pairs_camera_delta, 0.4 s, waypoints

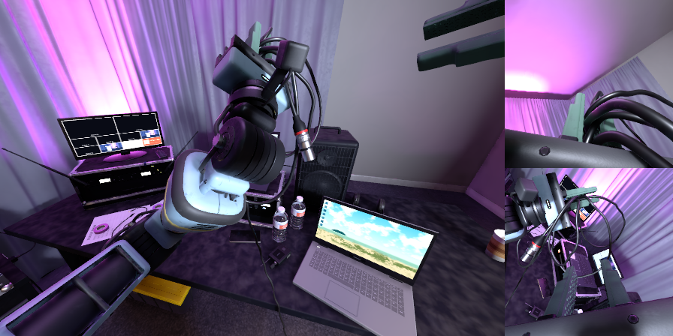R 200 -137 195, -64 -10 77, 29 -95 12, 31. L 12 -214 294, 9 -94 33, 76 28 59, 12. Head 14 26. Camera 695, 0 -90 -44

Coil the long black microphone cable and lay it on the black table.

R: position x=+41 y=+77 z=+43 rotation rx=-22.2 ry=-7.0 rz=+27.6 | L: position x=+0 y=+0 z=+1 rotation rx=+0.1 ry=+0.3 rz=-0.2 grip=-12 | head pan=+0.0 tilt=+0.2
